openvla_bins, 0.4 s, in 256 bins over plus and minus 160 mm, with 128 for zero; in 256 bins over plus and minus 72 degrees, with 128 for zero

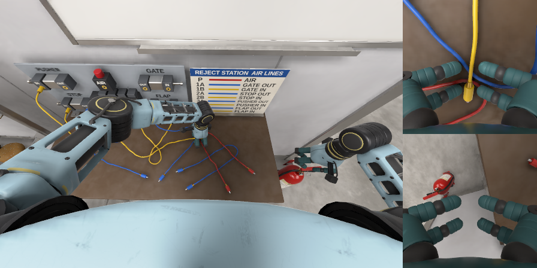R 391 113 557, 0 47 88, -95 -28 15, 20, tips 19 -18 109, 19 18 109, -19 18 109, -19 -18 109. L -18 27 757, -12 49 86, -22 -86 46, 20, tips 19 18 109, 19 -18 109, -19 -19 109, -19 18 107. Base. Head 1 62. Camera 676, 0 -47 -88

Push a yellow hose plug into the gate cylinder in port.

128 128 128 128 128 128 47 128 128 128 128 128 128 128 128 128 128 128 128 128 128 129 128 128 128 12 128 121 128 128 134 128 128 134 128 128 131 127 128 128 128 128 128
